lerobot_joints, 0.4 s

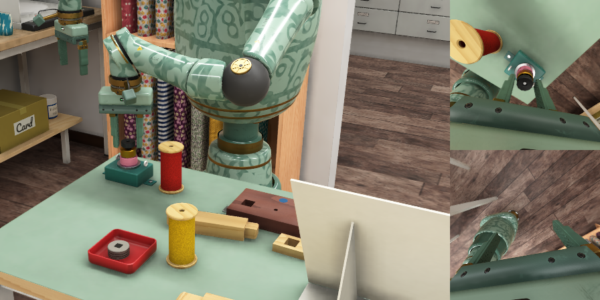R joints -23 108 -5 132 -119 63 -148, 295 -383 939, 0 0 -100, 0 -100 0, 110. L joints 59 24 -75 105 98 -119 166, 396 72 891, -1 0 -100, 78 -63 0, 40. Torso joints 372. Base. Camera 1044 1181 1432, -59 -70 -40, -77 63 3
{"right_j1.pos": -22.8, "right_j2.pos": 108.0, "right_j3.pos": -4.9, "right_j4.pos": 132.0, "right_j5.pos": -118.6, "right_j6.pos": 63.4, "right_j7.pos": -147.6, "right_grip.pos": 100, "left_j1.pos": 58.9, "left_j2.pos": 24.1, "left_j3.pos": -75.2, "left_j4.pos": 105.0, "left_j5.pos": 98.4, "left_j6.pos": -119.2, "left_j7.pos": 166.2, "left_grip.pos": 36, "t1.pos": 372.1, "forward.pos": 0.0, "left.pos": 0.0, "turn_left.pos": 0.0}

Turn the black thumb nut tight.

{"right_j1.pos": -22.8, "right_j2.pos": 108.0, "right_j3.pos": -4.9, "right_j4.pos": 132.0, "right_j5.pos": -118.6, "right_j6.pos": 63.4, "right_j7.pos": -147.6, "right_grip.pos": 100, "left_j1.pos": 59.0, "left_j2.pos": 24.1, "left_j3.pos": -75.1, "left_j4.pos": 105.1, "left_j5.pos": 98.5, "left_j6.pos": -119.2, "left_j7.pos": 166.1, "left_grip.pos": 0, "t1.pos": 372.1, "forward.pos": 0.0, "left.pos": 0.0, "turn_left.pos": 0.0}
